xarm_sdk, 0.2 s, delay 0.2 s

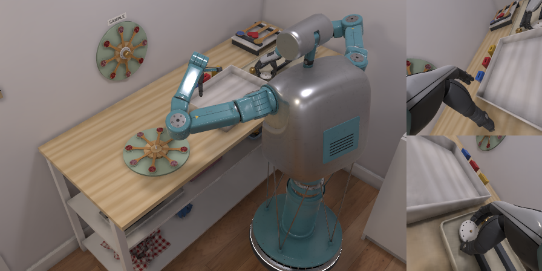R 532 -130 832, 0 0 -100, 71 70 0, 55, tips 16 12 124, 24 81 125, 6 82 125. L 457 305 972, 0 0 -100, -97 26 0, 96, tips 15 12 123, 21 -106 124, 4 -106 125. Base. Camera -909 1016 2120, 64 -34 -68, -49 -87 -2
right.set_servo_cartesian([532.0, -129.6, 831.9, -179.7, 0.0, 134.8])
right.set_gripper_position(484)
right.move_thumb(15.6, 11.9, 124.3)
right.move_index(24.2, 81.2, 125.2)
right.move_middle(6.3, 82.1, 125.3)
left.set_servo_cartesian([456.6, 304.6, 971.6, 179.8, -0.2, -104.9])
left.set_gripper_position(850)
left.move_thumb(15.2, 12.0, 123.1)
left.move_index(21.2, -105.7, 124.2)
left.move_middle(4.1, -106.2, 125.3)
base.move(0.0, 0.0, 0.0)

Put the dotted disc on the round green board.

right.set_servo_cartesian([532.1, -129.6, 830.0, -179.8, 0.1, 134.8])
right.set_gripper_position(332)
right.move_thumb(15.5, 20.1, 123.9)
right.move_index(23.3, 76.6, 125.3)
right.move_middle(6.3, 77.6, 125.0)
left.set_servo_cartesian([456.6, 304.6, 971.7, 179.9, -0.2, -104.9])
base.move(0.0, 0.2, 0.0)
